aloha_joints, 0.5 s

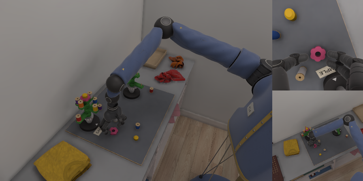R joints 105 20 -120 92 -64 12 117, 820 -69 40, 1 1 -100, 72 70 1, 53, tips 0 -39 163, 15 37 164, -15 37 164. Torso joints 623. Base. Camera 595 651 987, 10 -75 -65, -98 -17 4
[1.832, 0.358, -2.099, 1.611, -1.118, 0.217, 2.042, 0.35, 0.000, -0.039, 0.163, 0.015, 0.037, 0.164, -0.015, 0.037, 0.164, 0.623, 0.000, 0.000, 0.000]

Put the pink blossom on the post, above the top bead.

[1.804, 0.355, -2.102, 1.602, -1.105, 0.195, 2.038, 0.35, 0.000, -0.039, 0.163, 0.015, 0.037, 0.164, -0.015, 0.037, 0.164, 0.624, 0.000, 0.000, 0.000]
